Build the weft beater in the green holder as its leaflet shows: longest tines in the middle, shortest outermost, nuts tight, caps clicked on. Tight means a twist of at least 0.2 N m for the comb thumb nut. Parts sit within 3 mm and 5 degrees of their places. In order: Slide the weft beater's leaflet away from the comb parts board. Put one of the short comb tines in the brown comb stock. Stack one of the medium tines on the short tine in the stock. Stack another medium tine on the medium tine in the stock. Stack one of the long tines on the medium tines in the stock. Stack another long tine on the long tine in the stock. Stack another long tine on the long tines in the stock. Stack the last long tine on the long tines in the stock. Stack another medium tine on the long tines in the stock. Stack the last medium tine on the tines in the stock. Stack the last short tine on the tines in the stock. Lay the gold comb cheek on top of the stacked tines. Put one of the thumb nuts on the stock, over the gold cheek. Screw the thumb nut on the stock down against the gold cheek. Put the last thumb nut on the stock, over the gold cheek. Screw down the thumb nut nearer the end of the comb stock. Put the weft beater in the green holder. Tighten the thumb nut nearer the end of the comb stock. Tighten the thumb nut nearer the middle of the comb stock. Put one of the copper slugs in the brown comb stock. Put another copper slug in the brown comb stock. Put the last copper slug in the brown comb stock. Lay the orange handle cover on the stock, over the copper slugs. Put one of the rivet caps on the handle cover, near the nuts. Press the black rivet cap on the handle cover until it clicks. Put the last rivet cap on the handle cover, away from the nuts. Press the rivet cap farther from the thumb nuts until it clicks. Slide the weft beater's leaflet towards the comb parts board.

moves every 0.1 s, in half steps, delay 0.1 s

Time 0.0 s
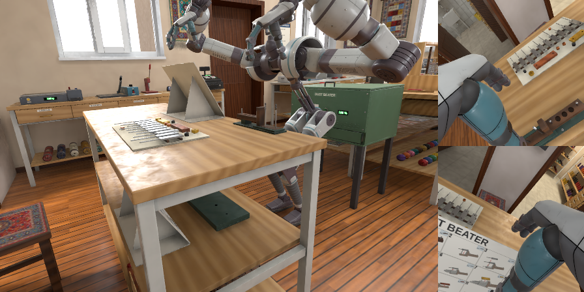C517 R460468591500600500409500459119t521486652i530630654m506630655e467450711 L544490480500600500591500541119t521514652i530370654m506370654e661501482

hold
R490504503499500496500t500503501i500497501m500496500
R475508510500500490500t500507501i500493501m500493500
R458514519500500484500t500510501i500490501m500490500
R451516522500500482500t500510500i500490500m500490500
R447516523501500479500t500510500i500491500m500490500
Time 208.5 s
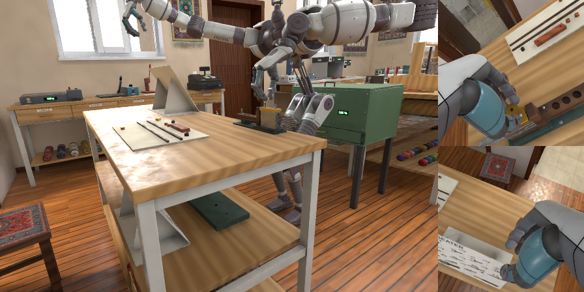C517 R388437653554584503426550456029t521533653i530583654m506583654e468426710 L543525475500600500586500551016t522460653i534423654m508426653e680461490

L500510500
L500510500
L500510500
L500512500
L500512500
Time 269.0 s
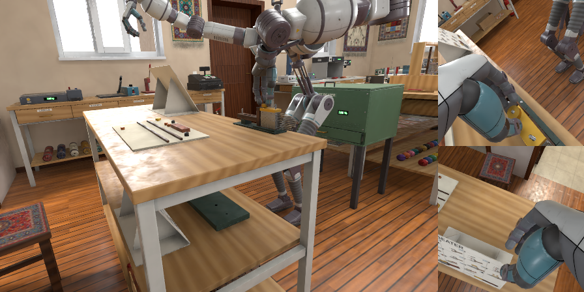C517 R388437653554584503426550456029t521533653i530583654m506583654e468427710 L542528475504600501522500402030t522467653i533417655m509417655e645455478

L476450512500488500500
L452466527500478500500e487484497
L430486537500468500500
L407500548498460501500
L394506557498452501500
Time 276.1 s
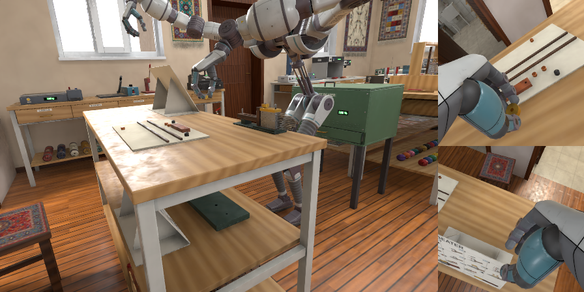C517 R388437653554584503426550456029t521533653i530583654m506583654e468427710 L489522500500600500588500547017t522461653i534422654m508425654e621441478

L624494424e647544511
L624496424500496500500e647548521
L622496425
L622496425t501491497i499506498m500503498
L618498426500498497500i499506499m500503499
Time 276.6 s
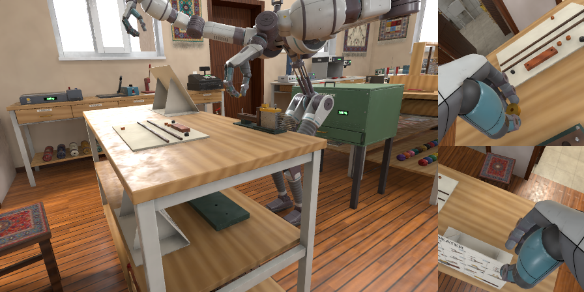C517 R388437653554584503426550456029t521533653i530583654m506583654e468427710 L521520481500600500587500549017t522461653i534422654m508425654e659452482

L610500432500496497500t501489497m500504499e606556547
L591502443t501488497i499508498
L568508457m500505498
L539518475t501489497
L517522489t501490497i499507498m500504498
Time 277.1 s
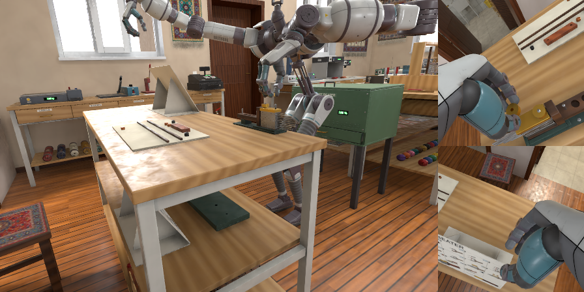C517 R388437653554584503426550456029t521533653i530583654m506583654e468427710 L546521466500600500586500551017t522461653i534422655m509425654e684465492

L503514497500498500500t501491498i499506498m500503499
Lt501492498
hold
L500500500499500498500
hold
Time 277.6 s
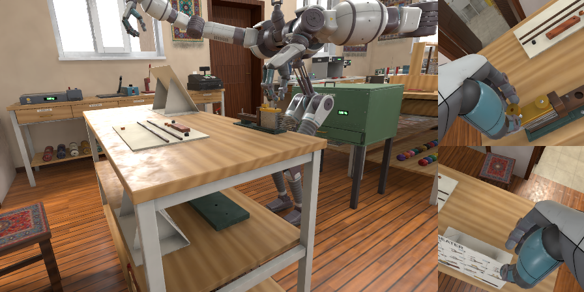C517 R388437653554584503426550456029t521533653i530583654m506583654e468427710 L550524464500600500586500552017t521461653i534422654m509425654e686465493

L500500500
L500502500
L500506500
L499510498501500502500
hold
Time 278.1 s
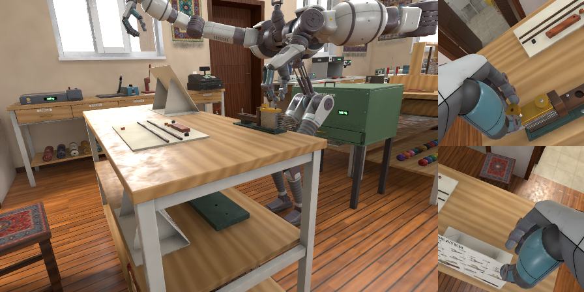C517 R388437653554584503426550456029t521533653i530583654m506583654e468427710 L550525464501600500586499552017t521461653i534422654m509425654e686465493

hold
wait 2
L500504500
L502508499497500500500
L502510499
L501510502
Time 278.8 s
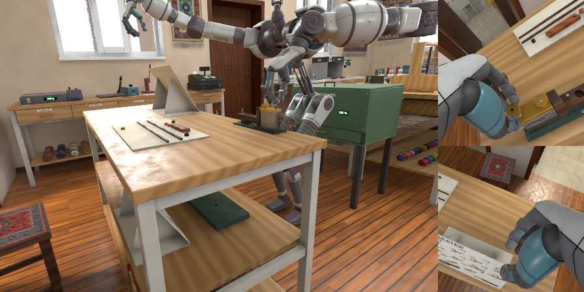C517 R388437653554584503426550456029t521533653i530583654m506583654e468427710 L549526463500600500586500552017t521461653i534422654m509425654e686465493

L500510500
L500510500
L500508500
L500508500
L500510500
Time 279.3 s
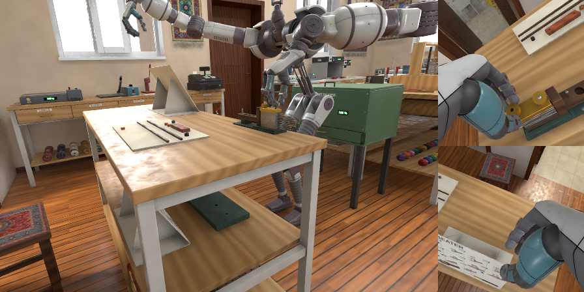C517 R388437653554584503426550456029t521533653i530583654m506583654e468427710 L550529463500600499586500552017t522461653i534422654m509425654e686465493

L500510500
Lt502491498
Lt502489497
L500500500t502488497i498507498m500504498
hold
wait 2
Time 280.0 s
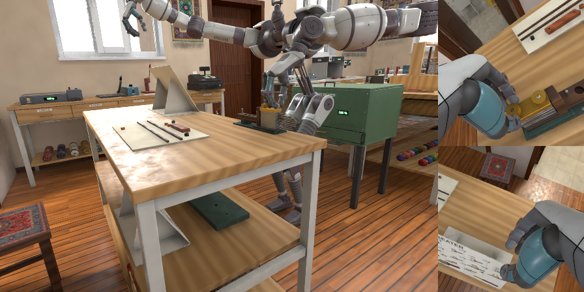C517 R388437653554584503426550456029t521533653i530583654m506583654e468427710 L549530463500600499586500552017t522461653i533422654m509425654e685465493

hold
hold
L500500500502524499500t502492498i499506499m500502500
L500500500503550500500
L499502498503564500500t502493498m500502499
L499502498501568502500t501492498
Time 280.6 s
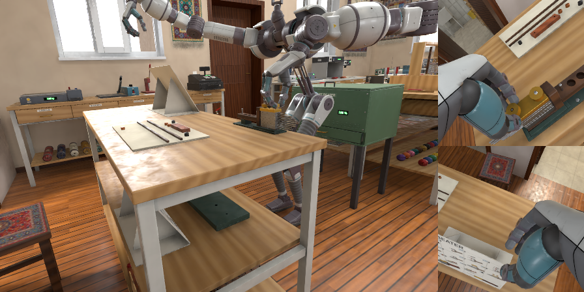C517 R388437653554584503426550456029t521533653i530583654m506583654e468427710 L549530463500600500595500531017t522461653i533421655m509425655e686464493

L499502498500570500500t501491498i499508498m500503499
L500502500502570499500t501489497m500503499
L499502498502572499500
L499502498502576499500t501490497
L498502501502586499500
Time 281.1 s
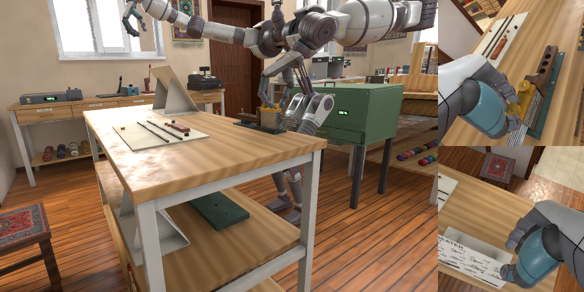C517 R388437653554584503426550456029t521533653i530583654m506583654e468427710 L549530463500600500595500469017t522461653i533422655m509425654e679461489

L498502501502592499500
L497502500502598499500
L497502500500602500500e388464465
L498502501499604498500
L498502501500602497500
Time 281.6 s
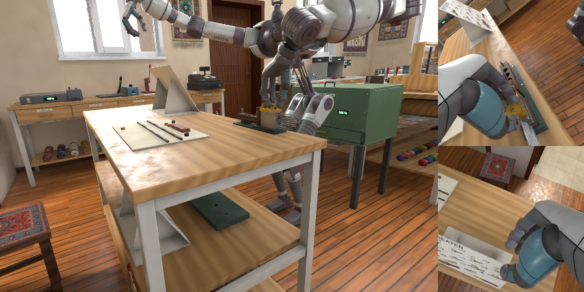C517 R388437653554584503426550456029t521533653i530583654m506583654e468427710 L548530463499600500548501412017t522461653i533422655m509425654e657453481

L500502503500588497500e404480484
L498502501500570497500
L500502500497540497500
L503502500497516497500
L503502500
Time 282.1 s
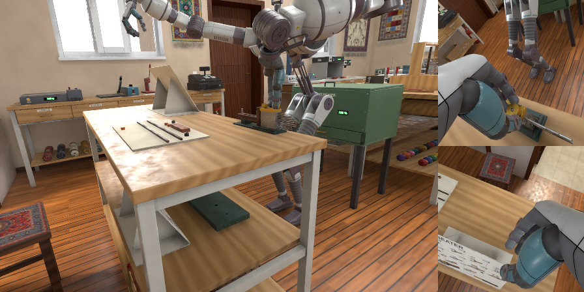C517 R388437653554584503426550456029t521533653i530583654m506583654e468427710 L548530464500600501481501402017t523461653i533422655m509426654e637449478

hold
Lt500492498i500505498m500501499
L502502499499498498500t500497500i500502500m500501500
L503502497500496500500t500501500i500499500m500499500
L503502497500492500500
